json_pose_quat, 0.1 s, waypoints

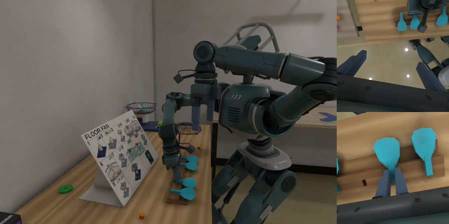R 413 134 40, -19 7 -98, 41 91 -1, 11. L 380 291 330, 0 -1 -100, -71 -71 0, 110. Base. Camera 635 856 507, -24 -94 -23, -97 25 0
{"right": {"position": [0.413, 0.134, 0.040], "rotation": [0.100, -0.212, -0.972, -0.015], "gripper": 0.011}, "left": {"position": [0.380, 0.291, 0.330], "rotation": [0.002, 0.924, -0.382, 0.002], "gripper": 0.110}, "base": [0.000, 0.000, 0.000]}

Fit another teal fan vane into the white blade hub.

{"right": {"position": [0.413, 0.130, 0.064], "gripper": 0.000}, "left": {"position": [0.379, 0.291, 0.330], "rotation": [0.007, 0.923, -0.384, 0.002]}}
